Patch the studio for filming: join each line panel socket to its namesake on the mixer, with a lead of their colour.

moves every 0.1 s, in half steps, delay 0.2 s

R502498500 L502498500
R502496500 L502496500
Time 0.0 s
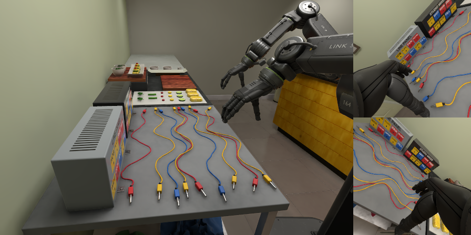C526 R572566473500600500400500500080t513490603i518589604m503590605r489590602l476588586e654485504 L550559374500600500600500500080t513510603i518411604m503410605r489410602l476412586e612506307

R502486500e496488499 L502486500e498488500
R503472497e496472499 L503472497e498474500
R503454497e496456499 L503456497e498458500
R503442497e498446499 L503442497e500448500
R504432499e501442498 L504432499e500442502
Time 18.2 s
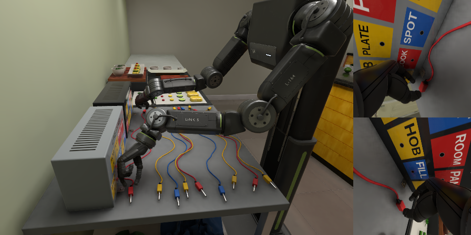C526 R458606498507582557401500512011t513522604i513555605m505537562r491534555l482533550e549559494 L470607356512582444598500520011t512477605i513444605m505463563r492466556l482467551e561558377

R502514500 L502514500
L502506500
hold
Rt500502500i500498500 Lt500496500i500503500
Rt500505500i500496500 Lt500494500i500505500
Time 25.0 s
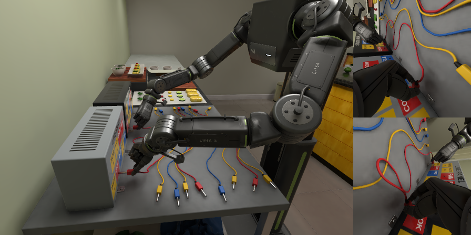C526 R460604439442581502512511401003t514528604i514549605m505538552r492536547l482535543e538549506 L471603366444577471515475404002t514471604i514449605m506463553r492465547l482465542e568546346

hold
hold
L502498502
L502498500
hold
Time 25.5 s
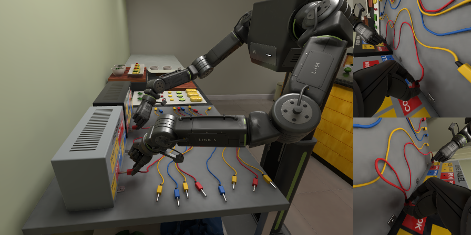C526 R460604439442581502512511401003t514528604i514549605m505538552r492536547l482535543e538549505 L470603366444577471515475404002t514471604i514449605m506463553r492465547l482465542e568546346

hold
hold
hold
hold
L508500503
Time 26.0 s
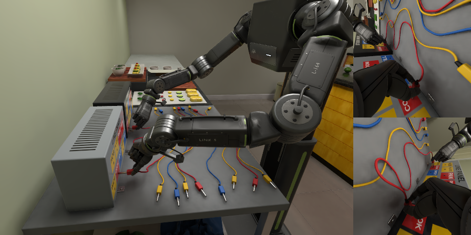C526 R460604439442581502512511401003t514528604i514549605m505538552r492536547l482535543e538549505 L470603366444577471515475404002t514471604i514449605m506463553r492465547l482465542e568546346

L512500503
L514500504
hold
hold
hold
hold
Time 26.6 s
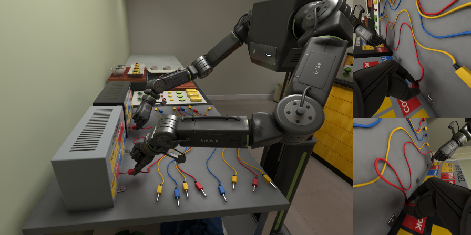C526 R460604439442581502512511401003t514528604i514549605m505538552r492536547l482535543e538549505 L472603366443577471516475404002t514471604i514449605m506463553r492465547l482465542e569547345

L504498502500502500500
L506498505500506500500
L506498505500508498500
L502500504
L496498502
L492498501t501485495i502516494r499499500
